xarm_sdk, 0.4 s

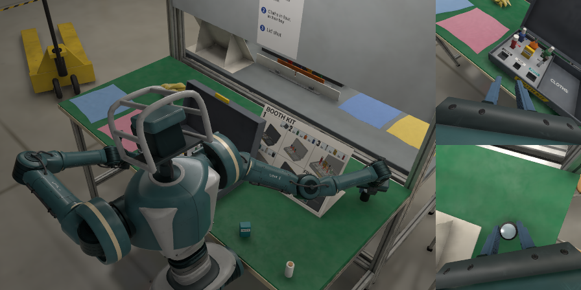R -233 -775 848, 24 -34 -91, -82 -57 0, 35. L 450 -145 948, 33 -67 -67, -87 -48 5, 30. Base. Camera -687 476 2094, 56 -52 -65, -68 -74 1
right.set_servo_cartesian([-232.8, -775.1, 848.5, -180.0, -24.6, -55.4])
right.set_gripper_position(269)
left.set_servo_cartesian([450.2, -144.9, 948.0, 175.5, -47.8, -57.8])
left.set_gripper_position(233)
base.move(0.0, 0.0, 0.0)

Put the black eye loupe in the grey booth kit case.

right.set_servo_cartesian([-235.6, -772.3, 863.2, -180.0, -24.7, -55.4])
right.set_gripper_position(240)
left.set_servo_cartesian([450.4, -144.9, 948.2, 175.5, -47.8, -57.8])
base.move(0.1, 0.0, 0.0)
